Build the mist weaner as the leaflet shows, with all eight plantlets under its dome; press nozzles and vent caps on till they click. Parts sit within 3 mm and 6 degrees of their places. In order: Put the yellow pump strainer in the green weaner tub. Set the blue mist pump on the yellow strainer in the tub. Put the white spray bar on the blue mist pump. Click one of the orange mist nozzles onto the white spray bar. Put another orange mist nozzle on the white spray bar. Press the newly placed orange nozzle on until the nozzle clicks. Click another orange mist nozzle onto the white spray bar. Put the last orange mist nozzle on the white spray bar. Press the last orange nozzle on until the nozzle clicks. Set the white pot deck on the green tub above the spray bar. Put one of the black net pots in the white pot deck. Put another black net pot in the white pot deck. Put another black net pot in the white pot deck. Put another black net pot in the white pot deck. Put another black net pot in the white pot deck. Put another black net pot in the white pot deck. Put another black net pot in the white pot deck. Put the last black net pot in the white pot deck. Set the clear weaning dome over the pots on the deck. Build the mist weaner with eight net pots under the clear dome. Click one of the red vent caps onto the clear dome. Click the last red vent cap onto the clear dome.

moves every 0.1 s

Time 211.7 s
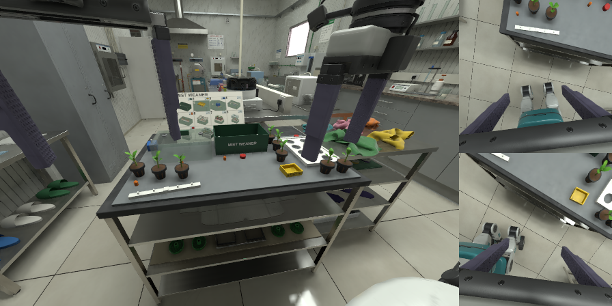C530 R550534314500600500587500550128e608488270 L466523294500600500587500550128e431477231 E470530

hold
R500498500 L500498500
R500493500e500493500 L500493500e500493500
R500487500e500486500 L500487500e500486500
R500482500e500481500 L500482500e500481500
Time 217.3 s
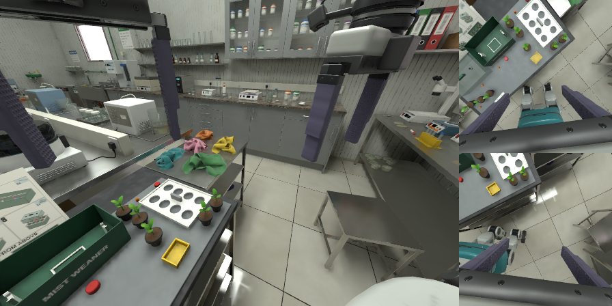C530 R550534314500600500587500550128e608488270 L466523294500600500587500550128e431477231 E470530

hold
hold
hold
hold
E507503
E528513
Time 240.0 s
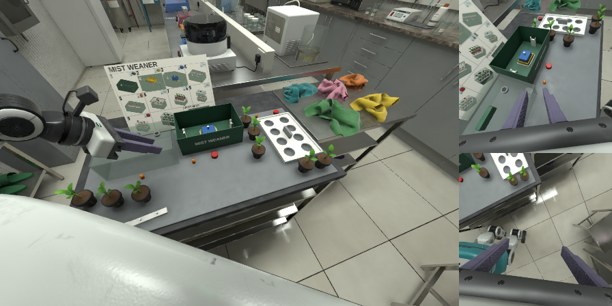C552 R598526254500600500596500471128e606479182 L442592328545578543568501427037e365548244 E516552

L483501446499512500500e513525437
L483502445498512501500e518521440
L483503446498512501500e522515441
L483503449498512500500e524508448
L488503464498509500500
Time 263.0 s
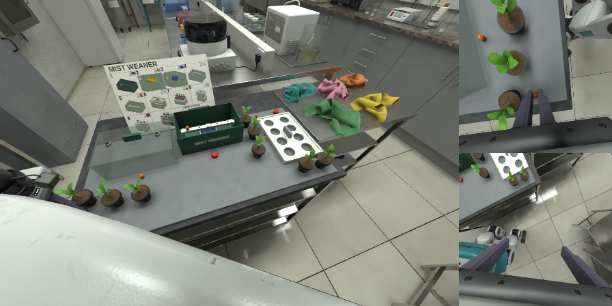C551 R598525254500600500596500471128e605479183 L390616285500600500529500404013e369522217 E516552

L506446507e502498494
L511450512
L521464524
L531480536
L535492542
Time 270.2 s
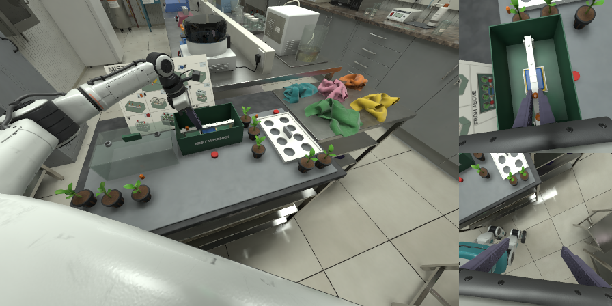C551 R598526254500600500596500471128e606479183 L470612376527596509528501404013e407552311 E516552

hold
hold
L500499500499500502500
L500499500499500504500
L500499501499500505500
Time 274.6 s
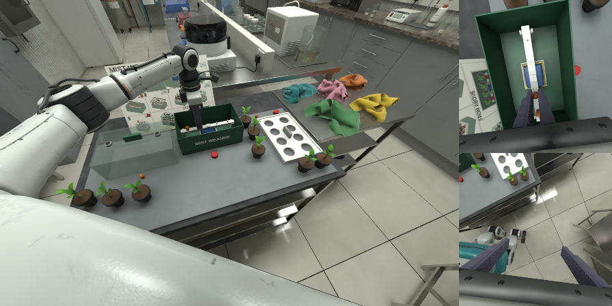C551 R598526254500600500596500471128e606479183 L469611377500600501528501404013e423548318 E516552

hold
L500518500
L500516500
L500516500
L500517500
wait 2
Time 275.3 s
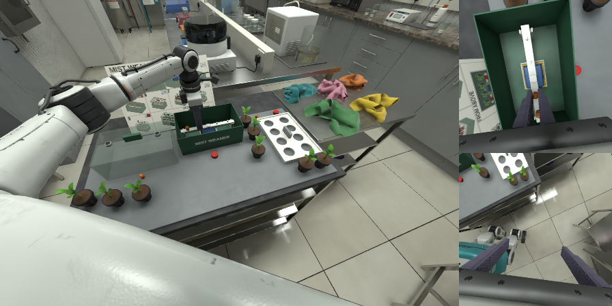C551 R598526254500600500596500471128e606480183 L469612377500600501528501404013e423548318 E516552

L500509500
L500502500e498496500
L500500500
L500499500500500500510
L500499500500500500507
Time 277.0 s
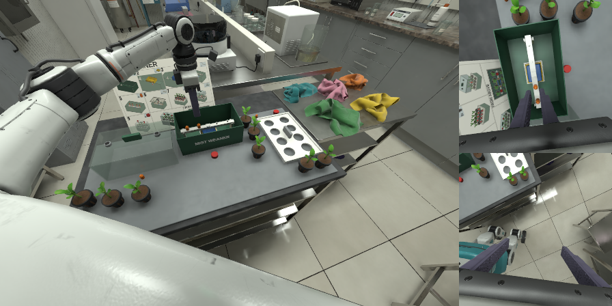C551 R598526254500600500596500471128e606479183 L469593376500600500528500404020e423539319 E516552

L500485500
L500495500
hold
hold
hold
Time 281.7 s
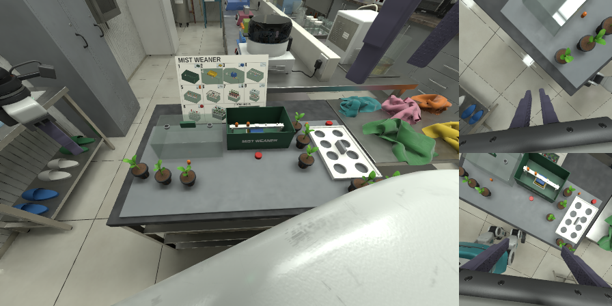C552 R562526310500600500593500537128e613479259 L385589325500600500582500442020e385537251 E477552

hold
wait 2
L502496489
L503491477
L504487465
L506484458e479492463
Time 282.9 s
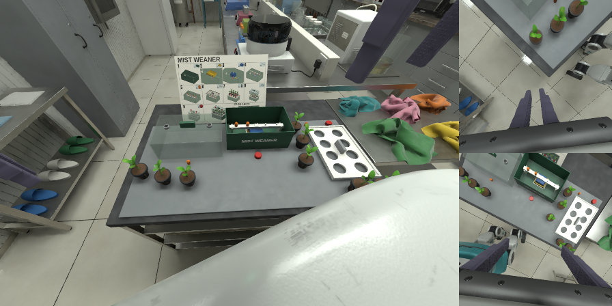C552 R562526310500600500593500537128e613479259 L390576291499600501582501442020e371531221 E477552

L506482454
L506482454
L507482454
L507482454
L506483456
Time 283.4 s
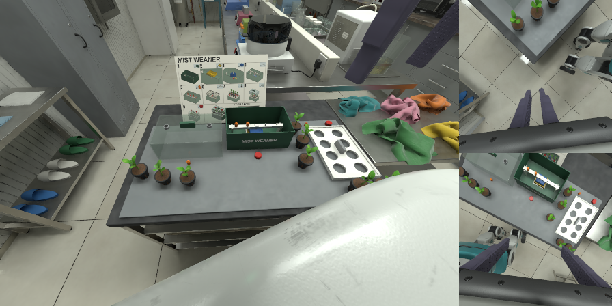C552 R562526310500600500593500537128e613479259 L393566265499600501582501442020e369530201 E477552

L505486463e504494470
L504489472e504493476
L502493485e503494487
Le501497498
L500500500
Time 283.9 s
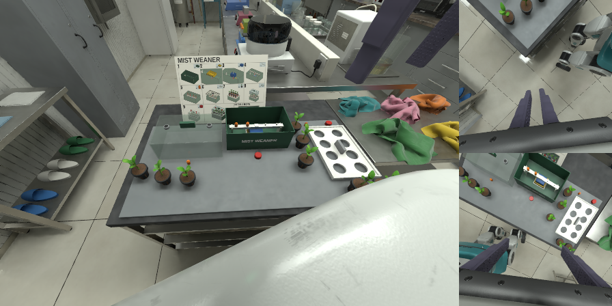C551 R562526310500600500593500537128e613479259 L394562253499600500582501442020e370527190 E477552

hold
hold
R501500500
R502500503500501501500
R505500505501503503500
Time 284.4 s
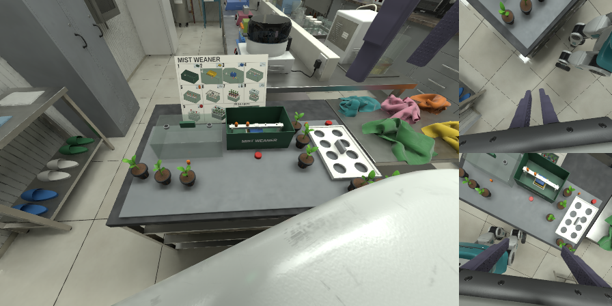C552 R562526311499600500593501536128e613480259 L394562253500600500582500442020e370527190 E477552

R508500508501505505500e508507496
R511500510501506506500e509508496
R513500513502507507500e511512496
R516502515502508508500e513515496
R519503517502509509500e514518497
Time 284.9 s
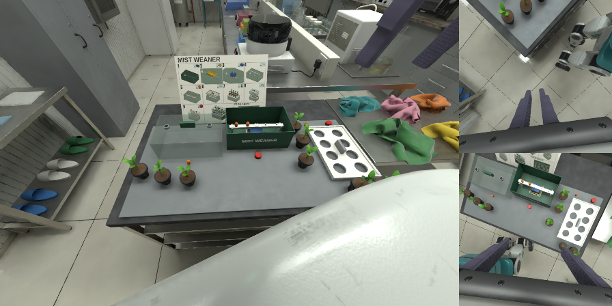C552 R570526317485599504596513524128e619486257 L394562253500600500582500442020e370528190 E477552

R521505519501510510500e515520498
R523509520501511511500e516523499
R525512522501512511500e516526500
R525516523500512511500e515528502
R524521524499511511500
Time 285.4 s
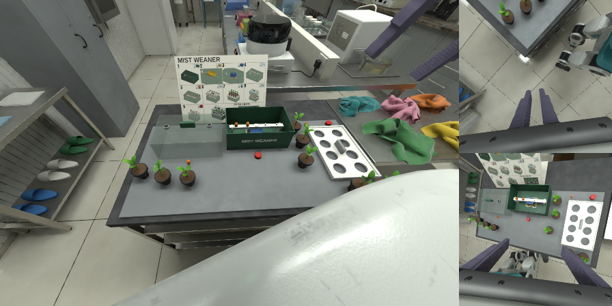C551 R583533329465593510594535503128e627500257 L394562253500600500582500442020e370528190 E477552

R523526525498511511500e512530507
R521530526498511511500e510531510
R517534527497510510500e508532513
R513539527496509508500e505531518
R508542528495508506500e502530521
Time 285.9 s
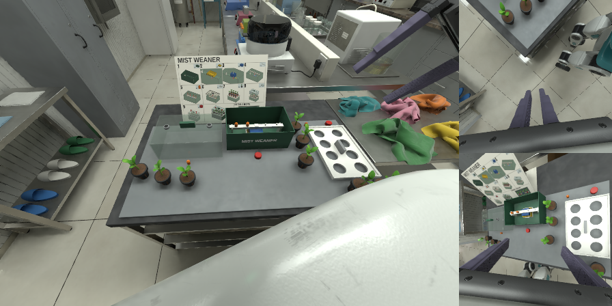C552 R593552344449585513584552483128e633517263 L394562253500600500582500442020e370527190 E477552

R503544527495506505500e500529521
R498545527495505504500e497526524
R494544527494504501500e493522527
R491543526494503499500e492518528
R489541525495502497500
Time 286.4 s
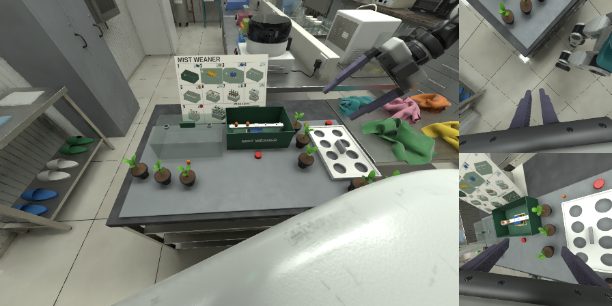C552 R590576358447584507580553471128e630531278 L394562253500600500582500442020e370527190 E477552

R489537525496501495500
R489533524497501493500
R490528524499500492500
R494523524500500490500
R497517523500500489500
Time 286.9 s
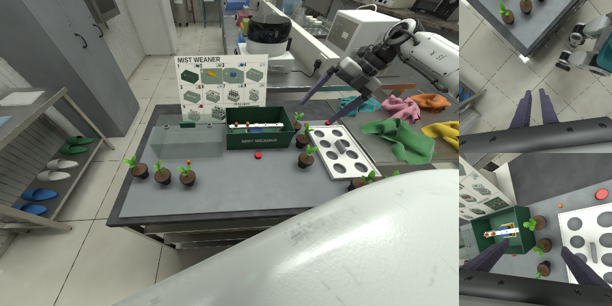C552 R585592372459591503586540469128e621539294 L394562253500600500582500442020e370527190 E477552

R500511523501500488500e484493521
R504507523502500487500
R508500523504500487500
R510498521504500487500
R512493520504500488500
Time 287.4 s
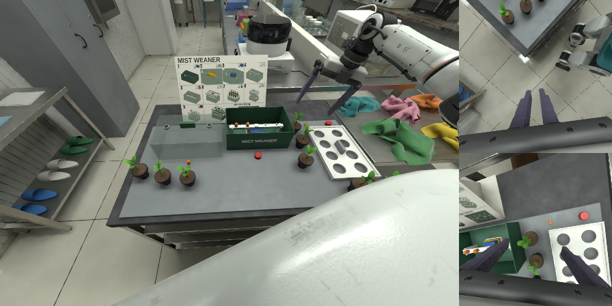C552 R589593384482598507594519471128e612537304 L394562253500600500582500442020e370528190 E477552

R513490519504501488500e488448508 Le501500500
R513488518504501489500e489445505
R522485519505503488500e489451503
R529481519506504487500e489461504
R526480516506503489500e492472502
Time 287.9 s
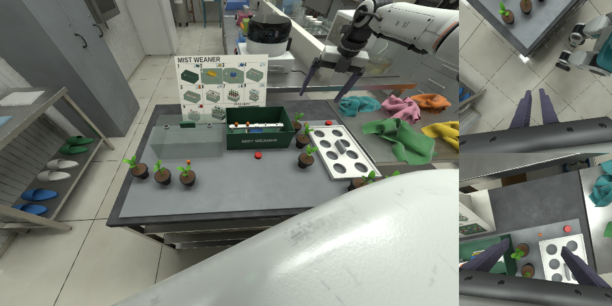C552 R596586393500599515595504470128e606521308 L394562253500600500582500442020e370528190 E477552

R514487509503501493500
R507495505501501496500
R504498502
R502499500500500499500
hold
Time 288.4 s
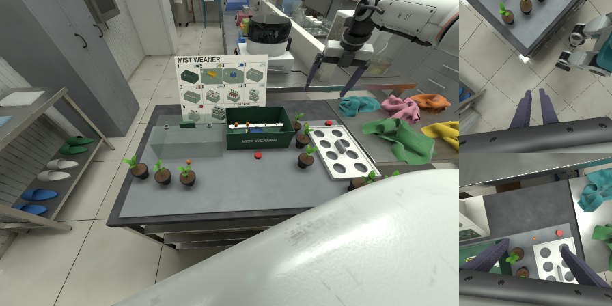C551 R599584395505599516595500469128e604518309 L394562253500600500582500442020e370528191 E477552

hold
R500502500500500500460
R500511500500500500460
R500523500500500500460
R500535500
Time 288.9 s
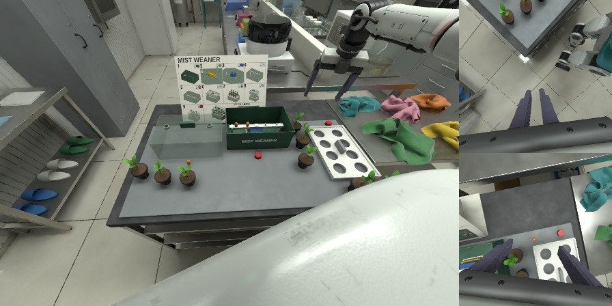C552 R599591395505599516595500469100e605520309 L394562253500600500582500442020e370528191 E477552

R499543500500500500460
R499547500500500500460
R500545500501500500460
R500537500501500500480
R500527500
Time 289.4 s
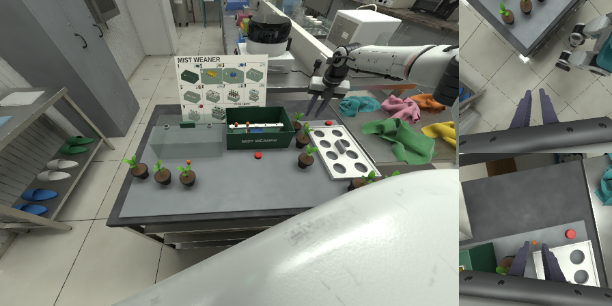C552 R598614394506598516595500469030e604528311 L394562253500600500582500442020e370528190 E477552

R500514501
hold
hold
hold
hold
R500508500
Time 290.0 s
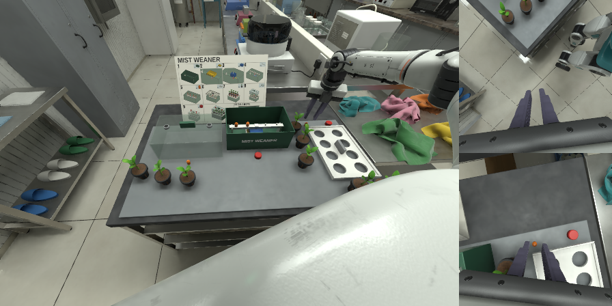C552 R599616395505598517595500469030e604530311 L394562253500600500582500442020e370528190 E477552

R499516500
R499521501
R500521501
R500517500
R499511500
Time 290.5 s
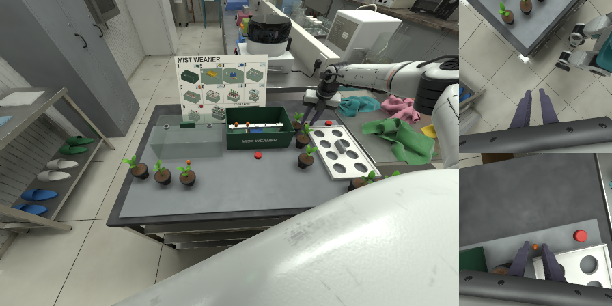C552 R598626395505598517595500469030e601534313 L394562253500600500582500442020e370528190 E477552

R499505500
hold
hold
R501500500500500500470
hold
R500500500
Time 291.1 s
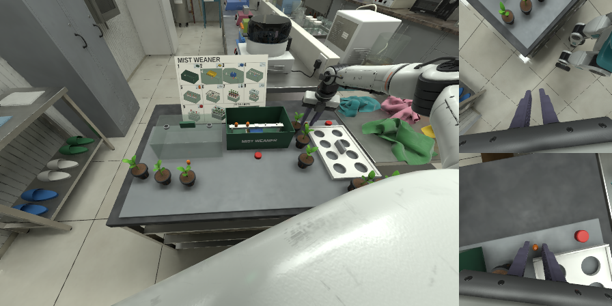C552 R598627395505598517595500469030e601535313 L394562253500600500582500442020e370528190 E477552

hold
hold
hold
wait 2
R499486500
R498471499
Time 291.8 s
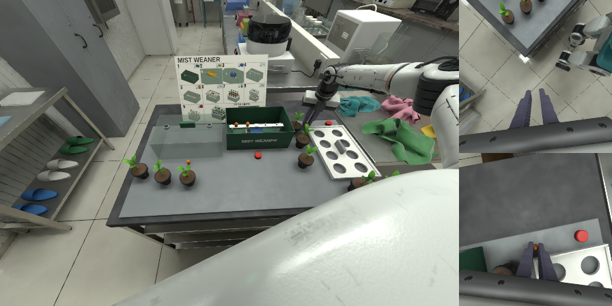C552 R598625395506598517595500469012e602534313 L394562253500600500582500442020e370528190 E477552

R496458497
R493450497
R490447496
R485450494
R473463489
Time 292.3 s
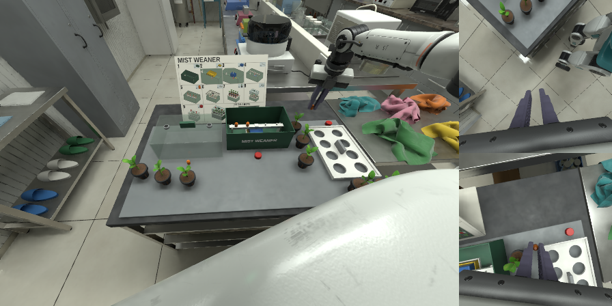C552 R593599393505598517595500469012e606524309 L394562253500600500582500442020e370528191 E477552

R460479484e500488498
R452491482e496489501
R450499481
R450506481
R453512482500501501500
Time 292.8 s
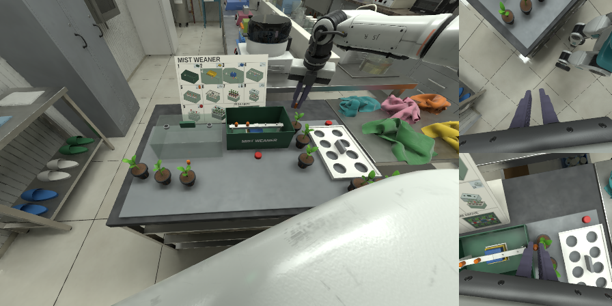C552 R568594384506598517595499469012e604519309 L394562253500600500582500442020e370528191 E477552

R461516485
R472517489
R485511494
R496504498
hold
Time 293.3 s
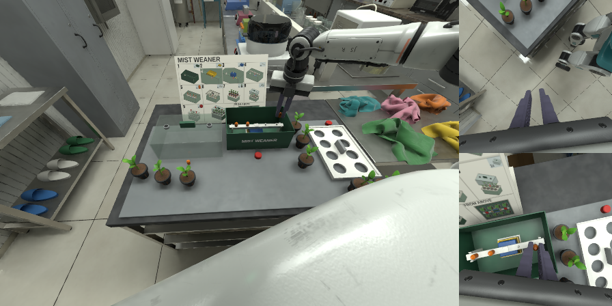C552 R555600379506598517595500468012e601520312 L394562253500600500582500442020e370528191 E477552

hold
hold
R500508501
R499517502499500499500
R499521502
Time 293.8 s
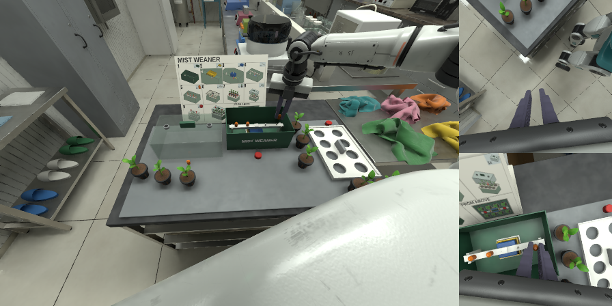C551 R555604379506599516595500468012e600521313 L394562253500600500582500442020e370528191 E477552

R500519501500500500500e497502502
R501511500
hold
hold
R500502499
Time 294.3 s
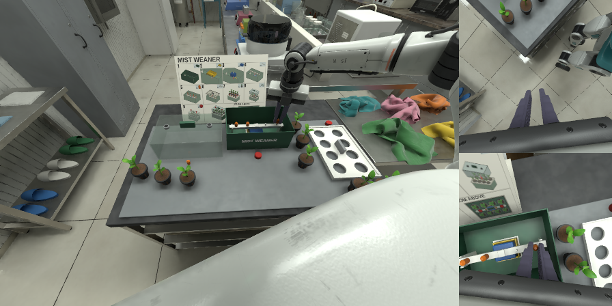C552 R555609379506598516595500468012e599522314 L394562253500600500582500442020e370528191 E477552

R499504499
R500504499
R500504500
R500506500
R500508500
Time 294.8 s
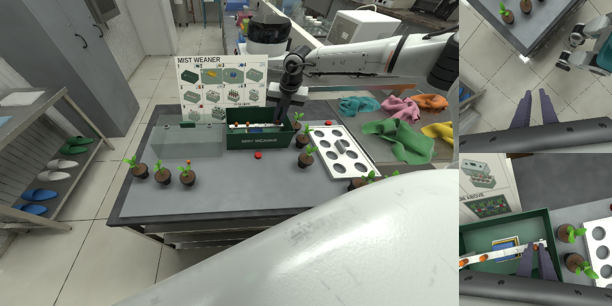C551 R555610380506598517595500468012e599523314 L394562253500600500582500442020e370528191 E477552

R500510500
R500511499
R500512499
R500513499
R500514499
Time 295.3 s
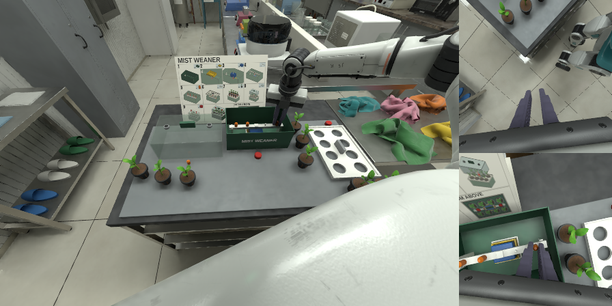C551 R555612380506598517595500468012e598523315 L394562253500600500582500442020e370528191 E477552

R500513499
R500513499
R500514499
R500515499
R500516499
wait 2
R501509499
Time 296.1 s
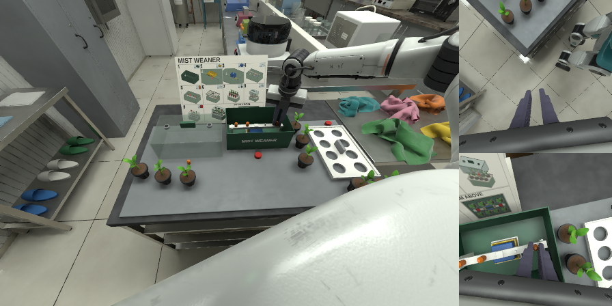C551 R555612380506598518595500468012e598523315 L394562253500600500582500442020e370528191 E477552

R501503499
R500501499
R500500499499500500510
R500500500500500500508
hold
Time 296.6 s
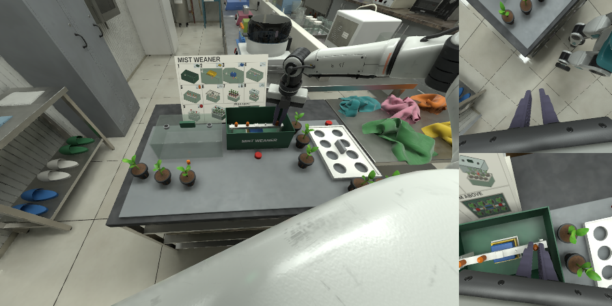C552 R555611379506598517595499468012e598523314 L394561253500600500582500442020e370528191 E477552

hold
hold
hold
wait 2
R497487498
R491474496499499500500
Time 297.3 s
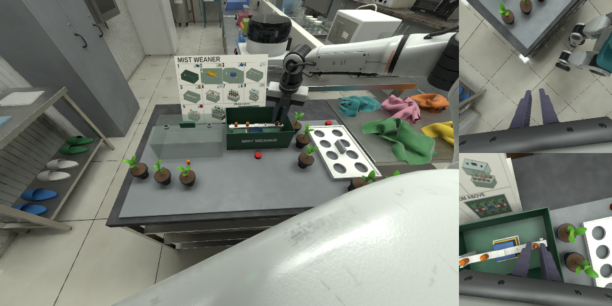C552 R554608379506598517595500468020e599523314 L394561253500600500582500442020e370528190 E477552

R477469490
R464473484498498501510
R456481480497497501500e480487508
R452489478497497501500e475488510
R451494478497497501500
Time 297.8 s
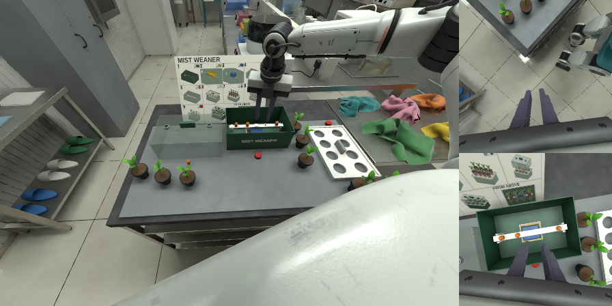C552 R532597369504599513596500473030e591516317 L394562253500600500582500442020e370528191 E477552

R450497478497497501500
R450499478497497501500
R450500478498497501500
R450500477497497501500e463495507
R450500478497497501500
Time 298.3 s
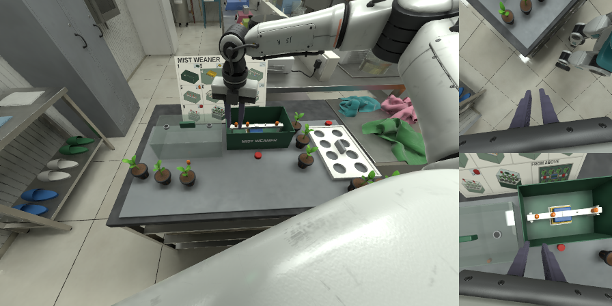C552 R504596357502600508598499478030e572514322 L394562253500600500582500442020e370528191 E477552

R450500478498497501500
R451501477497498501500
R451501478497498501500
R450501478497497501500
R451503478498497501500
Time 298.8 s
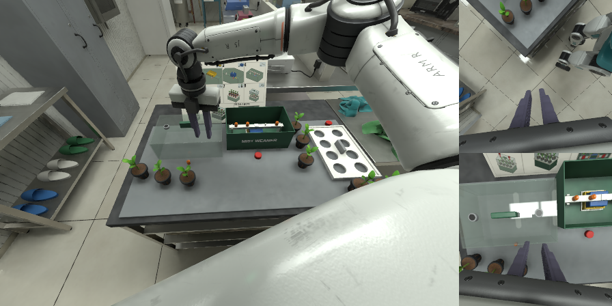C552 R477597345501600503599499483030e549515324 L394562253500600500582500442020e370528191 E477552

R453506479498497501500
R461511483498497501500
R471513488e474507493
R485508494
R496502498500500501500
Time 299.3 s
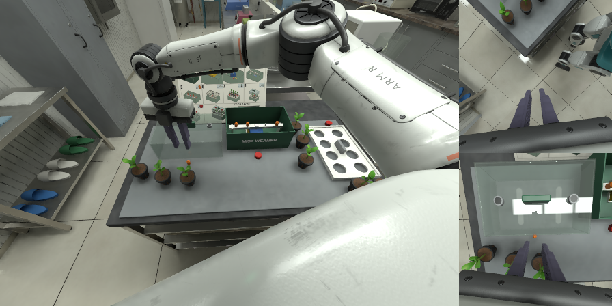C552 R461601339501600500599499486030e532519320 L394562253500600500582500442020e370528191 E477552

hold
hold
R499511501
R499523502
R499533501
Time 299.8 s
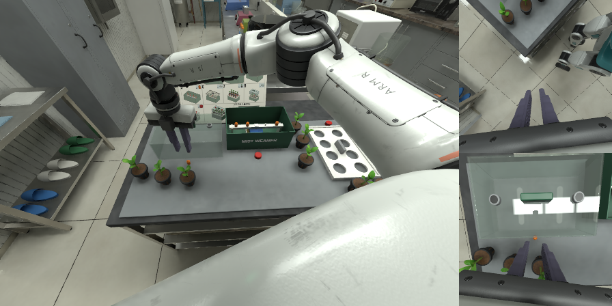C552 R461608339500600500599500486030e532522321 L394562253500600500582500442020e370528190 E477552

R499537501
R500539500
R500537501
R500528500
R500517500
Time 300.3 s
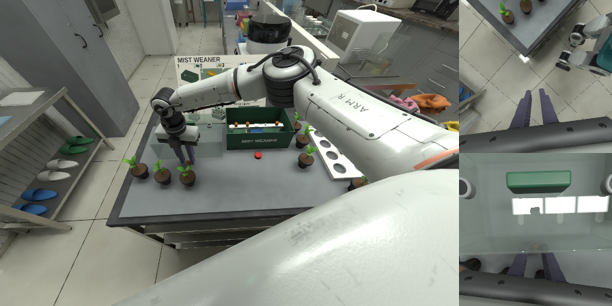C552 R461626339500600500599500486030e529533321 L394562253500600500582500442020e370528190 E477552

R500507500
hold
hold
R500500500500500500470
hold
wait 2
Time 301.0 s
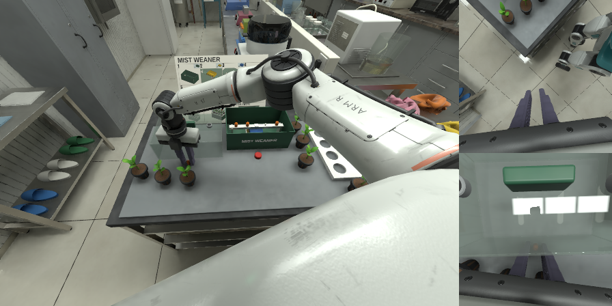C552 R461627339500600500599500486015e529534321 L394562253500600500582500442020e370528190 E477552

hold
hold
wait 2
R500487500
R500472500
R500458500
